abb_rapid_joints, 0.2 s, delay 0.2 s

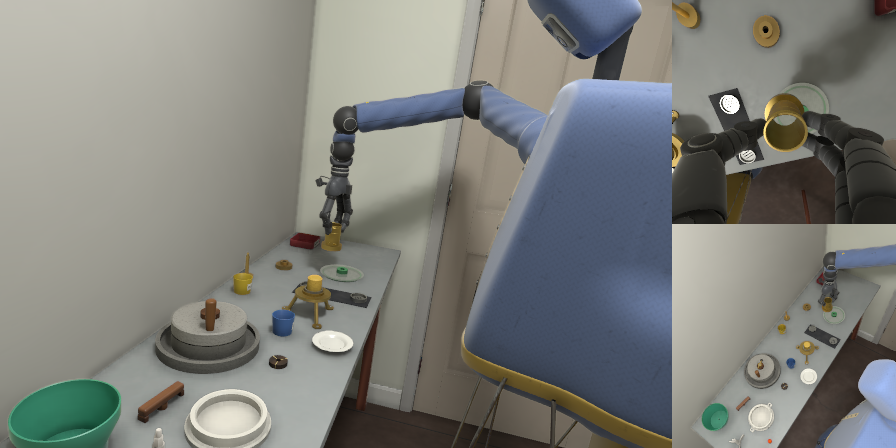R joints 116 52 -125 99 -74 12 -134, 768 -442 181, 0 -1 -100, -2 -100 1, 42, tips 0 -33 176, 15 32 178, -15 31 178. Torso joints 684. Base. Camera 27 869 579, 47 -84 -25, -85 -51 11
MoveAbsJ [115.7,52.1,-124.8,99.4,-73.9,12.2,-134.4], vmax, fine, tool0;
g_MoveTo 41.7;
Set_thumb [0.0,-32.6,175.7];
Set_index [15.2,32.3,177.7];
Set_middle [-15.2,30.9,177.7];
Set_torso [684.0];
Set_base [0.0,0.0,0.0];

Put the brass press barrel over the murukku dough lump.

MoveAbsJ [117.6,48.2,-123.6,109.1,-72.8,12.7,-147.1], vmax, fine, tool0;
g_MoveTo 27.2;
Set_thumb [0.0,-2.7,163.6];
Set_index [15.2,7.3,169.7];
Set_middle [-15.2,6.0,169.7];
Set_base [0.0,0.1,0.0];
